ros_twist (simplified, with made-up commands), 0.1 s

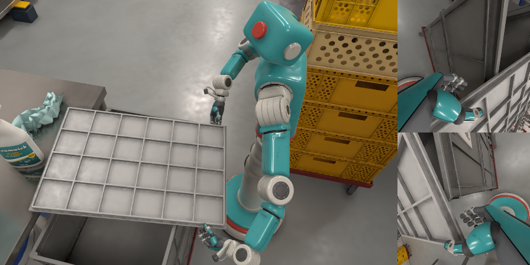R 223 32 827, -29 96 -3, 33 6 -94, 40, tips 10 6 82, 14 56 83, 3 55 83, -8 56 80, -19 57 73. L 183 447 824, 78 -61 11, -26 -16 95, 40, tips 10 -6 82, 14 -56 83, 3 -55 83, -8 -56 80, -19 -57 73. Camera 124 764 1772, 13 -58 -81, -97 -22 0

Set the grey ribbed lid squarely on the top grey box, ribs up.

right_twist: {linear: {x: -0.017, y: 0.049, z: -0.001}, angular: {x: 0.00, y: 0.00, z: 0.00}}
right_gripper: {position: 0.034}
right_thumb: {thumb_x: 0.000, thumb_y: 0.000, thumb_z: 0.000}
right_index: {index_x: 0.000, index_y: 0.000, index_z: 0.000}
right_middle: {middle_x: 0.000, middle_y: 0.000, middle_z: 0.000}
right_ring: {ring_x: 0.000, ring_y: 0.000, ring_z: 0.000}
right_little: {little_x: 0.000, little_y: 0.000, little_z: 0.000}
left_twist: {linear: {x: 0.031, y: -0.065, z: -0.002}, angular: {x: 0.00, y: -0.06, z: -0.38}}
left_gripper: {position: 0.034}
left_thumb: {thumb_x: 0.000, thumb_y: 0.000, thumb_z: 0.000}
left_index: {index_x: 0.000, index_y: 0.000, index_z: 0.000}
left_middle: {middle_x: 0.000, middle_y: 0.000, middle_z: 0.000}
left_ring: {ring_x: 0.000, ring_y: 0.000, ring_z: 0.000}
left_little: {little_x: 0.000, little_y: 0.000, little_z: 0.000}
